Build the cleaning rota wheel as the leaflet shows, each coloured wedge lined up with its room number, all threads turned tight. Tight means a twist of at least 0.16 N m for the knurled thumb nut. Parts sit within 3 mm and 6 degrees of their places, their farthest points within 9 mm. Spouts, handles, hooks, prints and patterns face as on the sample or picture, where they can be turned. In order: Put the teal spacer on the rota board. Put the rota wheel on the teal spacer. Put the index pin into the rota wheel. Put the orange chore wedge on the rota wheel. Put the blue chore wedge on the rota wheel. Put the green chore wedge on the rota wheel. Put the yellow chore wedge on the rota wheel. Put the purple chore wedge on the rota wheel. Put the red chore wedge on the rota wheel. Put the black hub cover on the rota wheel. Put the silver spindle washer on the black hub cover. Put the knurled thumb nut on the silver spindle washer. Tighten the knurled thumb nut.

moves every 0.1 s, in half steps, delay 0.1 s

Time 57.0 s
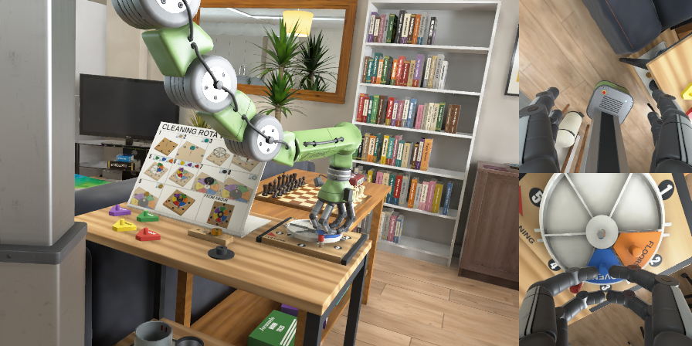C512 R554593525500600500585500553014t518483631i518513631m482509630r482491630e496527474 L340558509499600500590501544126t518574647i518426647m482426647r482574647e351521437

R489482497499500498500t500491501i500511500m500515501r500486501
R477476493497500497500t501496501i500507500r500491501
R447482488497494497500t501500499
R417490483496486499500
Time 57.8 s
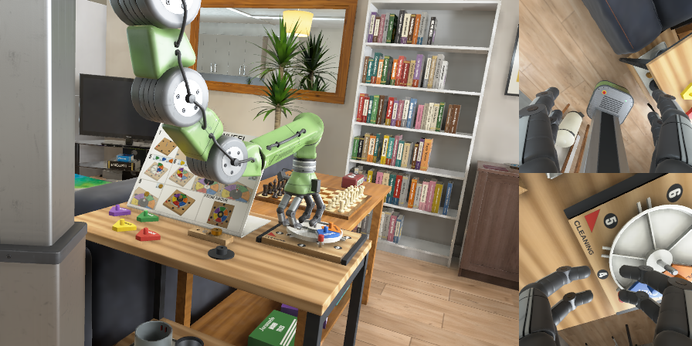C512 R529589520505600497570499571035t519474631i518525631m482525631r482475631e478538466 L340558509499600500590501544126t518574647i518426647m482426647r482574647e351521437

R376500483496442499500
R380500491497444497500
R383500500497446497500
R384500509497446497500
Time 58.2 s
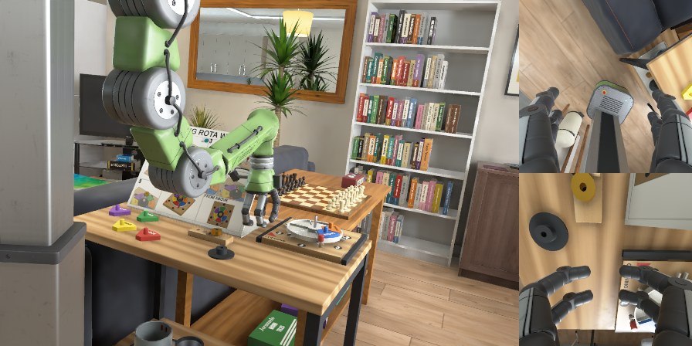C512 R504589518509600497536499593035t519474631i518525631m482525631r482475631e463544455 L340558509499600500590501544126t518574647i518426647m482426647r482574647e351521437

R385500520499446498500
R385500528499446498500
R383500540501444498500
R385500549501442498500
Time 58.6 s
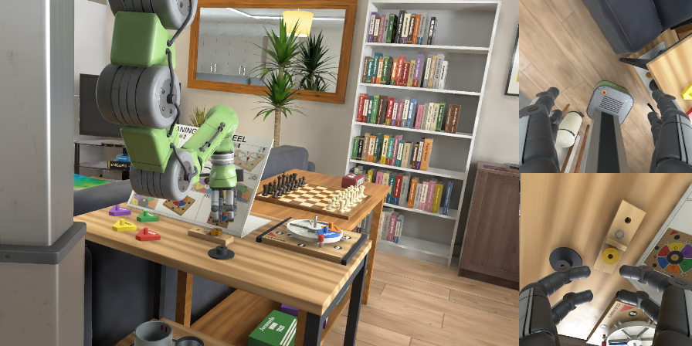C512 R480589523513599500499500600035t519474631i518525631m482525631r482475631e455545450 L340558509499600500590501544126t518574647i518426647m482426647r482574647e351521437

R388500558501440496500
R390500565501440496500
R393500570503440497500
R394498573504440499500
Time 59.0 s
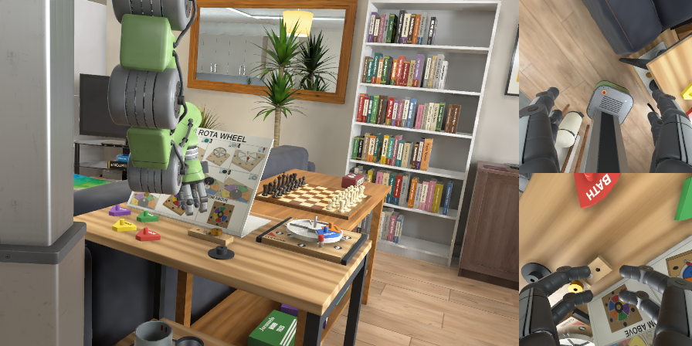C512 R457589535515599506457501590035t519474631i518525631m482525631r482475631e451545455 L340558509499600500590501544126t518574647i518426647m482426647r482574647e351521437

R394498574504440499500
R396502573504442499500
R404510569504454499500
R415518560505468497500
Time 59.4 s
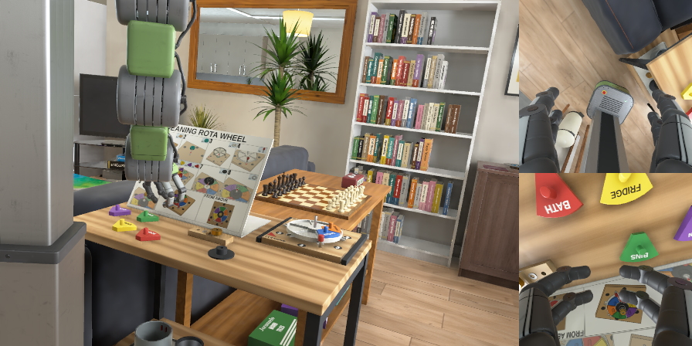C512 R436590551513598514425501566035t519474631i518525631m482525631r482475631e445542466 L340558509499600500590500544126t518574647i518426647m482426647r482574647e351521437

R440526540507484498500
R466528523506494500500
R489518509
hold
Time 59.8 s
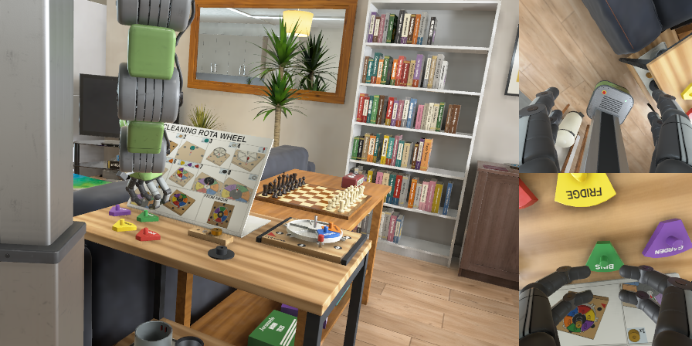C512 R425595559513598518418501558035t519474631i518525631m482525631r482475631e439539474 L340558509500600500590500544126t518574647i518426647m482426647r482574647e351521437

R502500499
hold
R501500498t500503500i500497500m500497500r500503500
R502508499t500506500i500495500m500495500r500505500
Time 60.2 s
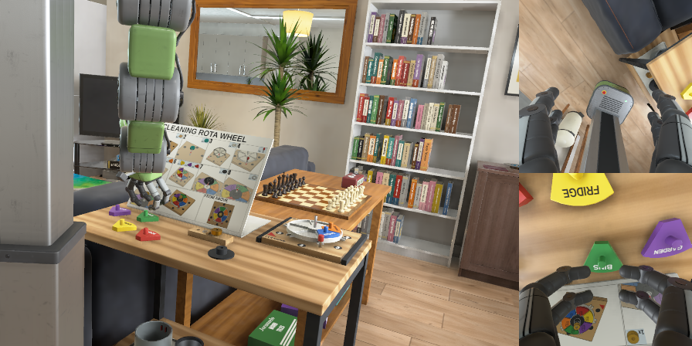C512 R425596559513597518418500558035t519474631i518525631m482525631r482475631e439539474 L340558509500600500590500544126t518574647i518426647m482426647r482574647e351521437

R503516497500498500500i500495500m500495500r500505500
R503522497i500495500m500495500r500505500
R503522497t500502500i500495500m500495500r500505500
R502514499i500495500m500495500r500505500
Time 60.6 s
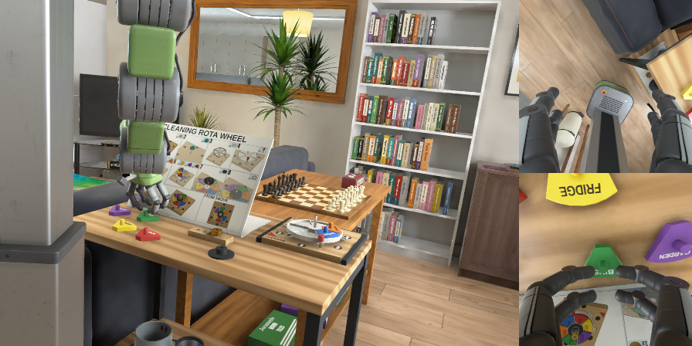C512 R425599559513597518418500557024t519480631i518520631m482520631r482480631e439540473 L340558509500600500590500544126t518574647i518426647m482426647r482574647e351521437

Rt500503500i500495500m500495500r500505500
Rt500503500i500495500m500495500r500505500
Rt500504500i500495500m500495500r500505500
Rt500504500i500495500m500495500r500505500
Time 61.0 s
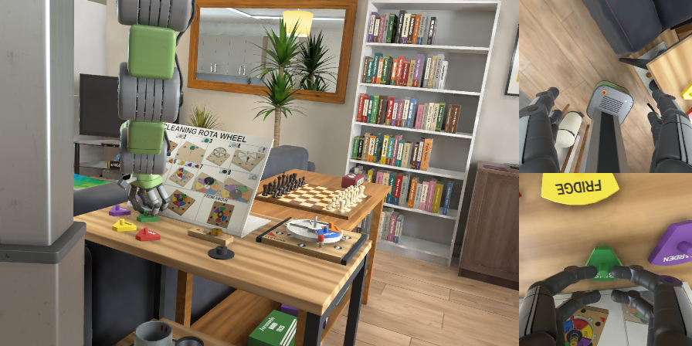C512 R425601559513597518418500557015t519483631i518514631m482514631r482486631e440540473 L340558509500600500590500544126t518574647i518426647m482426647r482574647e351521437

Rt500504500i500495500m500495500r500505500
Rt500504500i500494500m500495500r500505500
Rt500499499i500500499m500495500r500505500
Rm500495500r500505500
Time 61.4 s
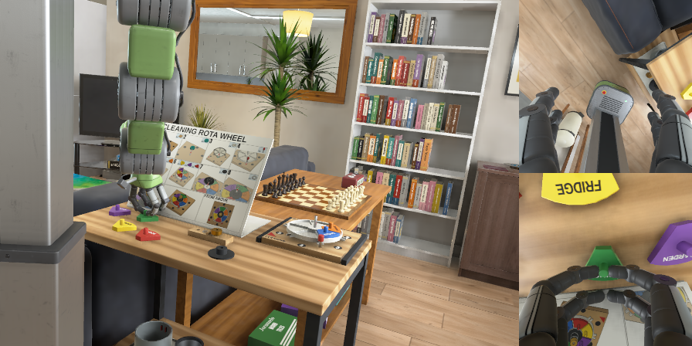C512 R425601559513597518418500557008t519486632i518510632m482508631r482492631e440540473 L340558509500600500590500544126t518574647i518426647m482426647r482574647e351521437

Rt500504497i500493496m500496497r500504497
Rt500509495i500488493m500491493r500509493
Rt500511494i500484491m500488490r500512490
hold
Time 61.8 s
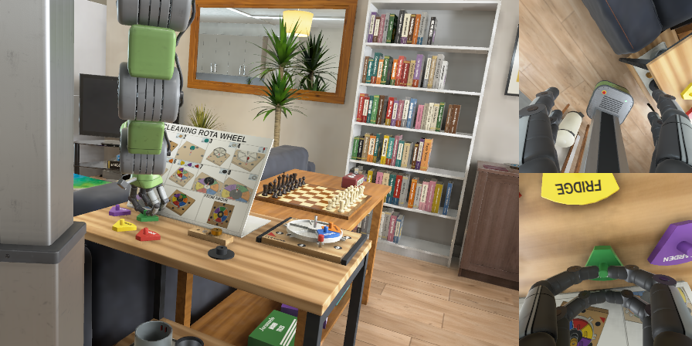C512 R425601559513597518418500557007t519487630i518509630m482506629r482494629e440540473 L340558509500600500590500544126t518574647i518426647m482426647r482574647e351521437

Rt499510495m500488492r500512492
R502498499
Ri500485491
R502498499
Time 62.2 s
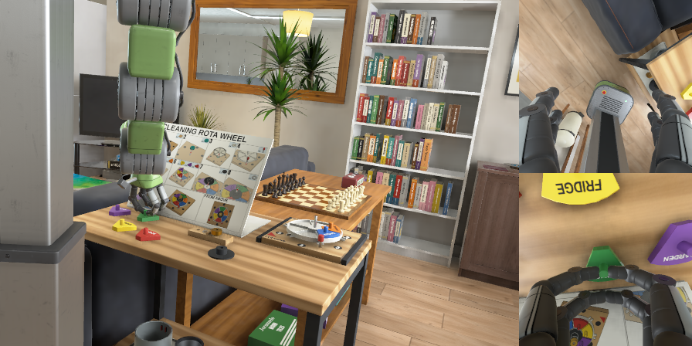C512 R426601559513597518418500557006t518487630i518510631m482506629r482494629e440540473 L340558509500600500590500544126t518574647i518426647m482426647r482574647e351521437

hold
hold
R502478499
R503454497
R511432493
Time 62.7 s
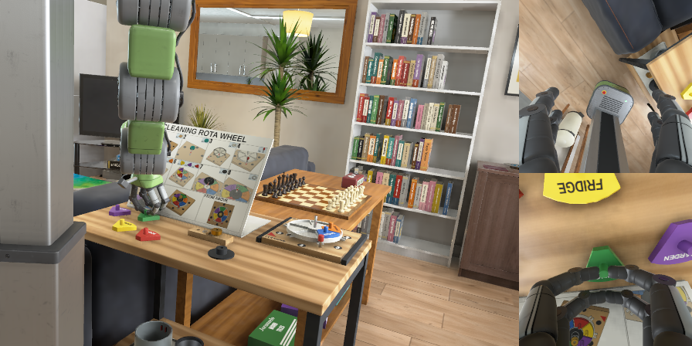C512 R426599559513597518418500557006t518487630i518510631m482506629r482494629e440540473 L340558509500600500590500544126t518574647i518426647m482426647r482574647e351521437

R520422489
R532422485
R544434478
R559450472
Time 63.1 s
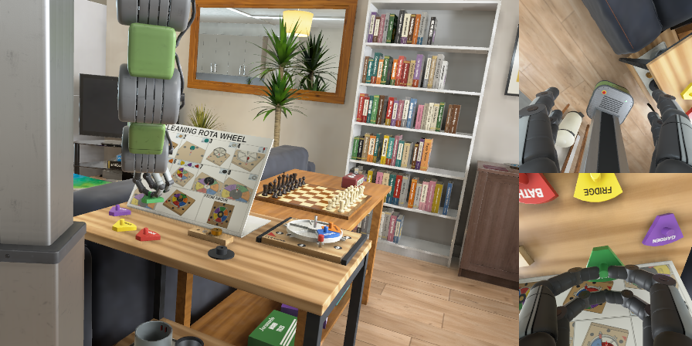C512 R429584557512597519418499557006t518487630i518510631m482506629r482494629e441539472 L340558509500600500590500544126t518574647i518426647m482426647r482574647e351521437

R571464467
R583478460
R595490456
R609496450
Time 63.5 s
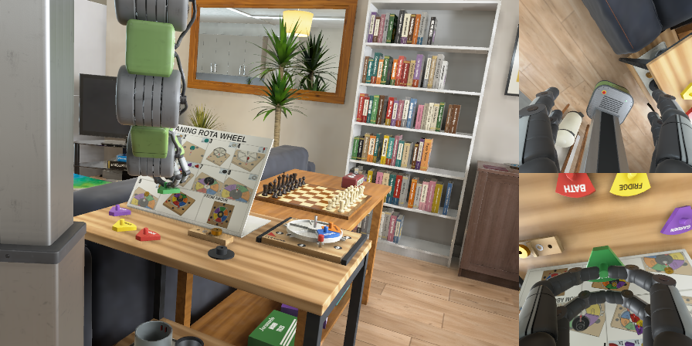C512 R443576551512597519418499557006t518487630i518510631m482506629r482494629e446540466 L340558509500600500590500544126t518574647i518426647m482426647r482574647e351521437

R619498446501498498500
R622500449
R623500454t501510495i499484491
R622500464
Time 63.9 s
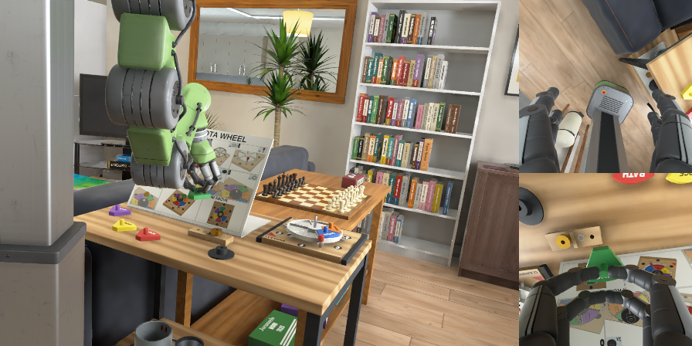C512 R467576540512597520417499556006t518487630i518510631m482506629r482494629e453542456 L340558509500600500590500544126t518574647i518426647m482426647r482574647e351521437

R621500474i499484491
R622500485498500499500i499484490
R621498495i499484490
R620498505i499484490
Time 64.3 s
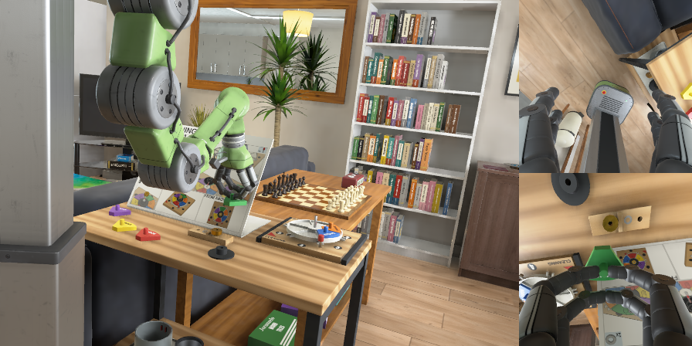C512 R492576535512597519417499556006t519487631i518510631m482506629r482494629e459542455 L340558509500600500590500544126t518574647i518426647m482426647r482574647e351521437

R615500514i499484490
R611498527i499484490
R608498537i499484490
R612496544501500498500i499484490
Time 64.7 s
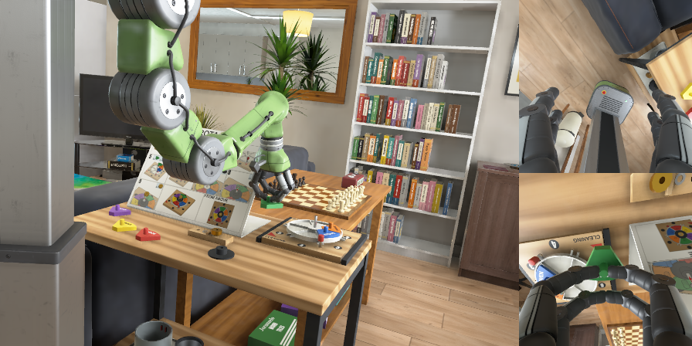C512 R516576537512598519417499556006t519487631i518510631m482506629r482494629e469538464 L340558509500600500590500544126t518574647i518426647m482426647r482574647e351521437

R615500549i499484490
R608506550i499484490
R595516544i499484490
R573530535i499484490
